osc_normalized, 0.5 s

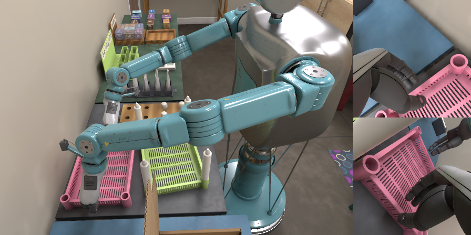R 664 38 64, 34 -4 -94, 9 100 -1, 26, tips 15 27 125, 21 67 125, 4 67 125. L 689 298 66, 11 -37 -92, -12 -93 35, 25, tips 15 -27 124, 21 -67 125, 4 -67 125. Base. Camera 476 715 742, -8 -73 -68, -99 12 -1

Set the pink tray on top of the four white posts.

[-0.003, -0.002, -0.164, 0.000, 0.000, 0.000, 0.47, 0.000, 0.000, 0.000, 0.000, 0.000, 0.000, 0.000, 0.000, 0.000, -0.001, -0.004, -0.170, 0.000, 0.000, 0.000, 0.46, 0.000, 0.000, 0.000, 0.000, 0.000, 0.000, 0.000, 0.000, 0.000, 0.000, 0.000, 0.000]
